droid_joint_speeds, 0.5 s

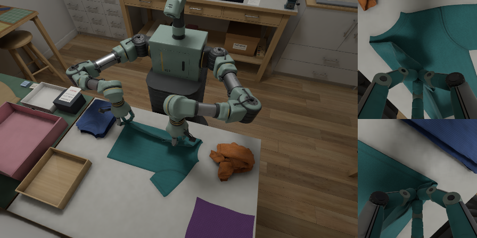R joints 83 41 -75 119 136 -127 -57, 426 -172 59, 0 0 -100, -100 0 0, 3, tips 0 -11 143, 8 4 142, -8 5 142. L joints 95 32 -80 102 -129 127 26, 485 135 122, 0 0 -100, 100 -1 0, 1, tips 0 10 143, 8 -3 142, -7 -3 142. Torso joints 261. Base. Camera 885 267 863, -56 -17 -81, -29 96 0

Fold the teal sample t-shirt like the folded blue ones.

[0.16, 0.05, -0.04, 0.16, 0.14, 0.04, 0.12, 0.86, 0.000, 0.000, 0.000, 0.000, 0.000, 0.000, 0.000, 0.000, 0.000, 0.13, 0.08, 0.15, 0.36, 0.15, 0.18, 0.23, 0.86, 0.000, 0.000, 0.000, 0.000, 0.000, 0.000, 0.000, 0.000, 0.000, 0.000, 0.000, 0.000, 0.000]
